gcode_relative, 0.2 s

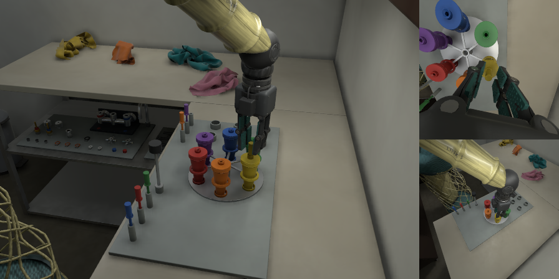R 798 -396 159, -1 0 -100, 53 -85 0, 27. Camera 392 -1030 627, 36 77 -53, 91 -42 0

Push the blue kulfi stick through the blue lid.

G91 G1 X-4.7 Y-0.1 Z27.9
